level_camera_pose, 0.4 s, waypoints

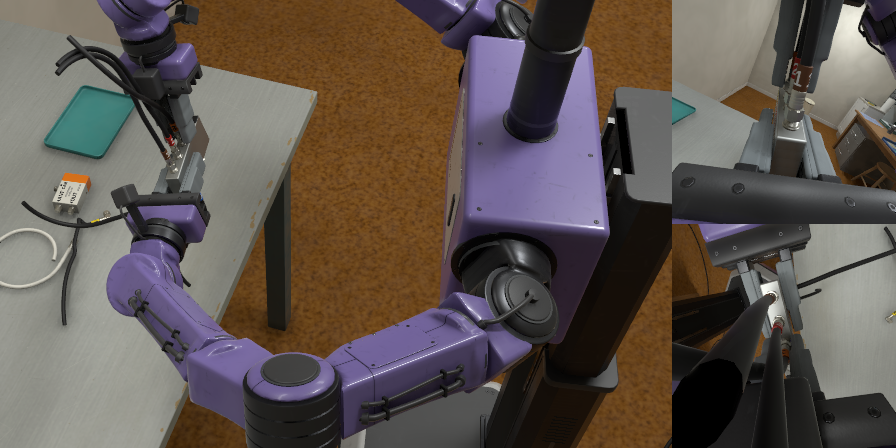R -181 894 878, 20 96 -20, -95 24 21, 16. L -174 939 856, 14 0 99, 96 -26 -14, 24. Camera 2049, 3 78 63, 100 -4 0
R455723469520596480405524521016 L457735464514500599596474486024

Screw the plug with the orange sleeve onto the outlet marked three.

R454724469531593481409524467016 L457735464515500599596475486000
